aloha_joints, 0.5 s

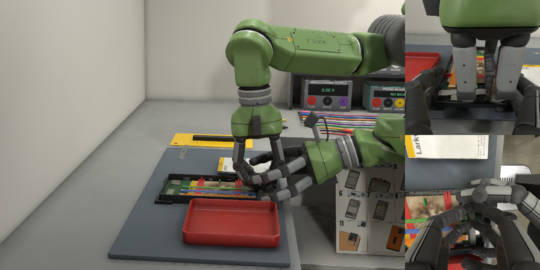R joints -24 -22 60 58 135 127 -22, 401 -54 31, -10 -4 -99, -100 -1 10, 0, tips 18 -7 146, 18 6 146, -18 7 146, -18 -8 146. L joints -70 -23 21 79 84 79 -16, 403 -41 39, 94 0 -34, 0 -100 0, 97, tips 18 57 147, 18 -56 147, -18 -70 144, -18 65 145. Torso joints 767. Base. Camera 428 1026 379, 7 -97 -24, -100 -8 1
[-1.222, -0.401, 0.371, 1.370, 1.461, 1.383, -0.281, 0.77, 0.018, 0.057, 0.147, 0.018, -0.056, 0.147, -0.018, -0.070, 0.144, -0.018, 0.065, 0.145, -0.414, -0.376, 1.039, 1.004, 2.364, 2.214, -0.383, 0.00, 0.018, -0.007, 0.146, 0.018, 0.006, 0.146, -0.018, 0.007, 0.146, -0.018, -0.008, 0.146, 0.767, 0.000, 0.000, 0.000]

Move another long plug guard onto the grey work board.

[-1.219, -0.395, 0.367, 1.363, 1.461, 1.377, -0.274, 0.77, 0.018, 0.056, 0.146, 0.018, -0.056, 0.146, -0.018, -0.016, 0.143, -0.018, 0.015, 0.143, -0.413, -0.383, 1.058, 1.005, 2.350, 2.236, -0.399, 0.00, 0.018, 0.002, 0.142, 0.018, -0.009, 0.139, -0.018, -0.008, 0.139, -0.018, 0.007, 0.139, 0.767, 0.000, 0.000, 0.000]
